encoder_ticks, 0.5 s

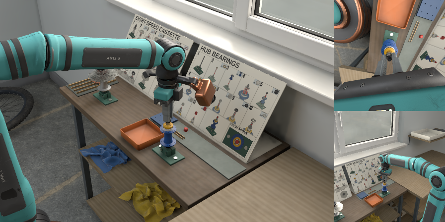R joints 4 -8 112 0 76 56, 563 -35 162, 0 1 -100, 87 50 0, 16. Camera -57 -913 873, 48 69 -54, 82 -58 0
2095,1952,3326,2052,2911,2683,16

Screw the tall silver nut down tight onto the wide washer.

2094,1950,3328,2049,2909,3383,0
